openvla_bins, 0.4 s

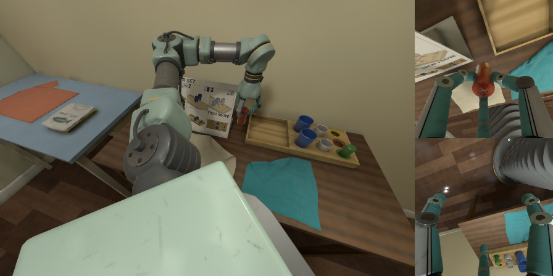R 426 306 164, 0 64 77, -42 -69 58, 142, tips 0 -82 147, 71 41 147, -71 41 147. L 162 -117 620, 0 64 77, 99 12 -10, 31, tips 0 23 146, 21 -12 146, -20 -13 146. Base. Head 65 50. Camera 603, -1 -64 -76

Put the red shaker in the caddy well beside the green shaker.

124 125 128 127 129 127 255 128 128 128 128 128 128 128 128 128 124 127 130 127 129 127 30 128 128 128 128 128 128 128 128 128 143 117 126 128 128
